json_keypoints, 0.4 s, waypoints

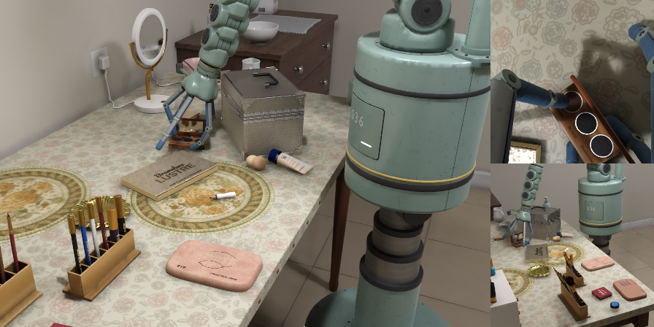R 454 -386 27, 36 -16 -92, -83 39 -39, 62, tips 0 -16 185, 101 -33 190, 27 37 191, -29 40 191, -118 -38 182. Camera 782 926 623, -33 -83 -45, -93 36 1
{"arm": {"points": [410.9, -366.3, 137.4, 487.8, -402.2, 43.2, 419.5, -370.0, 10.9], "thumb": [0.0, -16.0, 184.7], "index": [101.2, -32.9, 189.7], "middle": [27.2, 37.5, 191.0], "ring": [-29.0, 40.0, 191.0], "little": [-118.1, -38.4, 182.3]}}

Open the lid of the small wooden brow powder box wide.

{"arm": {"points": [404.1, -343.5, 137.2, 478.8, -373.3, 41.1, 417.4, -348.6, 12.7], "thumb": [0.0, -18.7, 185.7], "index": [102.2, -33.3, 189.8], "middle": [15.8, 21.3, 188.1], "ring": [-17.1, 23.0, 188.0], "little": [-117.1, -38.4, 183.3]}}
